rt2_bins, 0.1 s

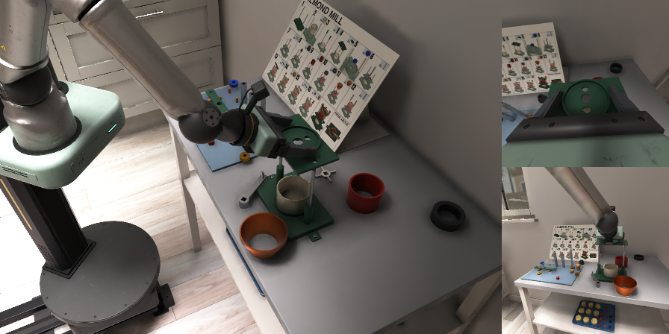R 665 65 225, 63 62 -47, 70 -71 0, 92. Camera 821 -591 806, -26 66 -71, 93 36 -1

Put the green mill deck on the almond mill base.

0 128 128 126 128 128 128 66
